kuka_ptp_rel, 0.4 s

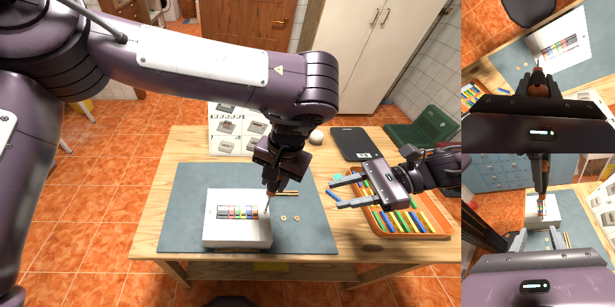R joints 121 95 -126 113 -60 50 -149, 381 -263 232, 1 86 -51, 100 -1 1, 46. L joints 121 -5 -105 90 -71 31 155, 402 -106 246, 0 0 -100, 52 85 0, 33. Torso joints 750. Base. Camera 134 -3 650, 67 1 -74, 1 -100 0

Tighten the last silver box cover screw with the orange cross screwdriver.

R: PTP_REL {A1 -0.08, A2 -0.21, A3 -0.11, A4 -0.24, A5 0.16, A6 0.11, A7 -0.03}
L: PTP_REL {A1 1.77, A2 -0.97, A3 -3.02, A4 0.76, A5 4.09, A6 1.31, A7 -18.76}
L: GRIP(0.5)
